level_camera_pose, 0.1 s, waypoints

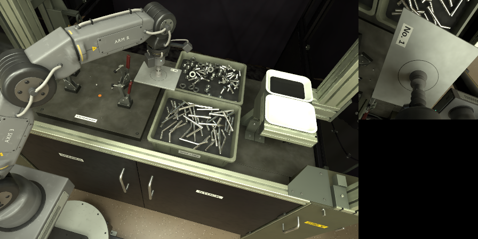R -29 548 573, 0 100 0, 43 0 -90, 0. Base. Camera 1553, 6 81 58, 100 -7 0
R493637393500600500543500410000 B500500500

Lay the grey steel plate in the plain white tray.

R492637393500600500544500410000 B500468500
